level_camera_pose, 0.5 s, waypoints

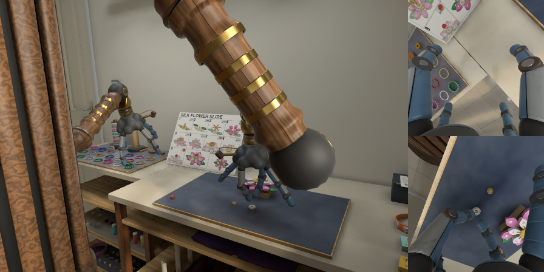R 149 403 881, 0 100 0, 73 0 69, 14, tips 0 -17 179, 146 0 157, 0 17 179, -146 0 157. L -309 326 1263, 19 94 28, 83 0 -55, 195, tips 0 110 179, 110 0 179, 0 -110 179, -110 0 179. Base. Camera 470, -1 21 98, 100 4 0
R537601470500600500573500569014t500500500i500500500m500500500r500500500 L423581566519594528583500445195t500500500i500500500m500500500r500500500 B500500500

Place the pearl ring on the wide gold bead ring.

R537608470
